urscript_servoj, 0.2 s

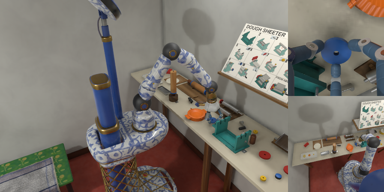R joints 8 27 -11 116 15 32 -49, 487 -121 45, 14 1 -99, 93 33 14, 44, tips 0 -29 146, 26 15 146, -26 15 146. Torso joints 479. Base. Camera -307 -1069 945, 29 81 -51, 92 -38 -7
servoj([0.1474, 0.4638, -0.1887, 2.0161, 0.2641, 0.5510, -0.8630])
rq_move(177)
set_thumb([0.000, -0.029, 0.146])
set_index([0.026, 0.015, 0.146])
set_middle([-0.026, 0.015, 0.146])
set_torso([0.479])
set_base([0.000, 0.000, 0.0000])

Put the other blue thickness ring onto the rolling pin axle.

servoj([0.1622, 0.4116, -0.1806, 2.0445, 0.2728, 0.5435, -0.8805])
rq_move(203)
set_thumb([0.000, -0.021, 0.143])
set_index([0.015, 0.009, 0.142])
set_middle([-0.016, 0.009, 0.143])
